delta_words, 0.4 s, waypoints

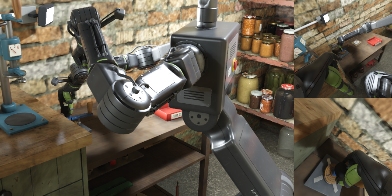R -346 639 1471, 0 100 0, -66 0 75, 31, tips 16 15 125, 15 77 126, 6 44 74, -10 40 66, -21 39 60. L -138 341 1061, 28 95 17, 49 1 -87, 72, tips 15 12 123, 15 -106 124, 6 -44 74, -10 -40 66, -21 -39 60. Base. Camera 750, 0 37 93, 100 -1 0

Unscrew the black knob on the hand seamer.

R right 1 down 1 away 1 ccw 47 close 16t500522496i503479496m500500495r500500495l501500497 L away 1 tipleft 1t500500500i500500500m500500501r500500500l500500500 B500500500
